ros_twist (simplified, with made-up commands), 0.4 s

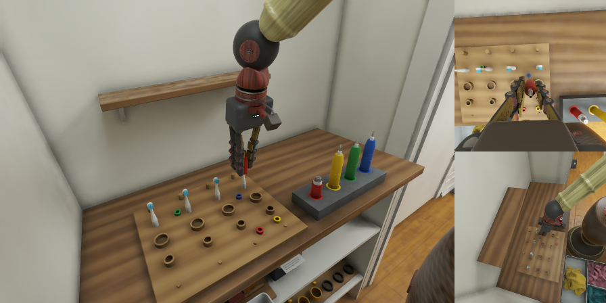R 576 182 137, 21 -3 -98, -19 -98 0, 24. Base. Camera 220 510 432, 70 -54 -47, -64 -76 -7

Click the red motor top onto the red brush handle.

twist: {linear: {x: -0.173, y: -0.162, z: 0.014}, angular: {x: 0.01, y: 0.00, z: 0.01}}
gripper: {position: 0.001}
cmd_vel: {linear: {x: 0.000, y: 0.000}, angular: {z: 0.000}}
